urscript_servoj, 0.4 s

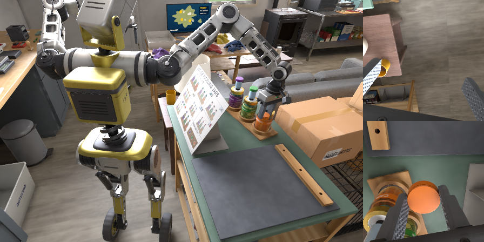R joints 130 37 100 96 58 58 28, 126 -631 978, 4 3 -100, -53 85 1, 41. L joints 121 21 -104 78 -62 93 -125, 478 86 1156, 0 0 -100, 0 100 0, 110. Torso joints 442. Base. Camera -659 -343 1530, 78 8 -62, 11 -99 1
servoj([2.2658, 0.6444, 1.7390, 1.6783, 1.0092, 1.0206, 0.4835]) # right
rq_move(161) # right
servoj([2.1070, 0.3647, -1.8206, 1.3699, -1.0764, 1.6301, -2.1844]) # left
rq_move(0) # left
set_torso([0.442])
set_base([0.000, 0.000, 0.0000])

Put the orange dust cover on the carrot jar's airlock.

servoj([2.1693, 0.6142, 1.7686, 1.3279, 0.9607, 1.2429, 0.8049]) # right
rq_move(184) # right
set_base([0.000, 0.000, 0.0002])
